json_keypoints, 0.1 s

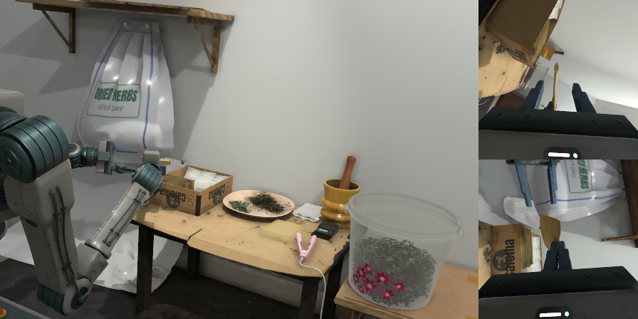R 673 -97 198, 86 50 0, 0 0 100, 2. L 721 23 164, 50 -87 0, 35 20 92, 50. Camera -548 -956 623, 88 40 -26, 44 -90 9
{"right": {"points": [568.9, -156.9, 197.8, 672.6, -96.6, 186.9, 672.6, -96.7, 208.6]}, "left": {"points": [661.1, 127.2, 164.0, 733.3, 30.4, 196.6, 708.9, 16.1, 132.0]}}

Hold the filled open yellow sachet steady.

{"right": {"points": [569.0, -157.0, 197.7, 672.8, -96.8, 187.4, 672.8, -96.8, 207.7]}, "left": {"points": [674.5, 102.5, 158.2, 748.5, 6.8, 189.9, 720.6, -9.6, 127.3]}}
